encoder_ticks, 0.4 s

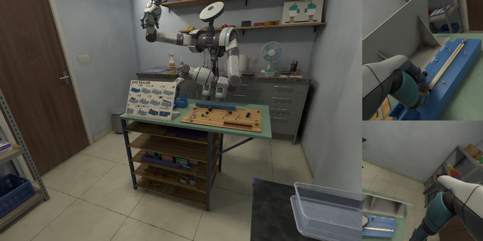R joints 114 47 -57 104 -104 106 -131, 650 -221 1495, 0 0 -100, 100 0 0, 119, tips 21 -14 152, 30 130 154, 6 130 155. L joints 49 25 -55 113 16 -88 51, 626 -14 914, 0 1 -100, -99 14 0, 14, tips 22 -40 153, 34 -73 154, 9 -74 154. Torso joints 543. Base. Camera 1834 1043 1395, -70 -58 -41, -63 78 -4
3340,2587,1401,3231,862,3260,562,119,21,-14,152,30,130,154,6,130,155,2605,2336,1427,3333,2233,1046,2628,14,22,-40,153,34,-73,154,9,-74,154,543,0,0,2048

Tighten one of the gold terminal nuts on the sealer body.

3340,2586,1401,3230,862,3260,562,119,21,-14,152,30,130,154,6,130,155,2614,2362,1424,3331,2295,1112,2543,0,22,-49,151,33,-71,154,9,-70,152,543,0,0,2048
